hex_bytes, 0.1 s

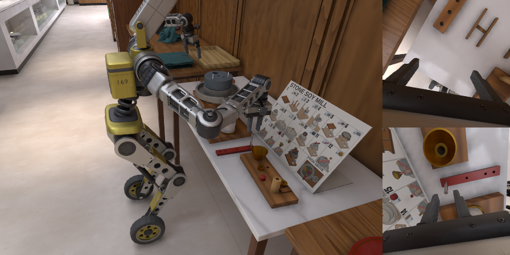R 275 585 908, 0 100 0, -97 0 -24, 31. L 15 445 1527, 20 97 16, 62 0 -79, 110. Base. Camera 697, 0 54 84, 100 -1 0

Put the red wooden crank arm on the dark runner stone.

80080188D800800800B8E80080080080080080000B800800800
